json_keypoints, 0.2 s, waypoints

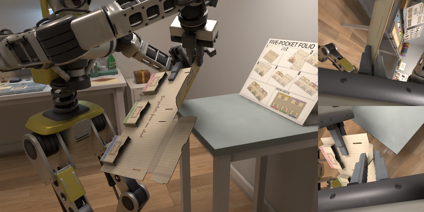R 473 83 1073, -23 51 -83, 97 17 -16, 14. L 378 110 1005, 5 -85 -53, -22 -53 82, 1. Camera 817 -555 1191, -57 75 -33, 81 59 -6
{"right": {"points": [500.5, 22.0, 1172.4, 456.4, 79.8, 1075.4, 489.8, 85.8, 1069.9]}, "left": {"points": [372.1, 211.2, 1068.6, 375.3, 104.1, 1013.7, 380.0, 115.4, 996.1]}}

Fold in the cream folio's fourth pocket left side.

{"right": {"points": [504.6, 22.0, 1171.4, 464.0, 80.4, 1073.8, 490.6, 85.2, 1069.4]}, "left": {"points": [371.6, 212.0, 1068.3, 375.4, 104.9, 1013.3, 379.8, 115.5, 996.7]}}
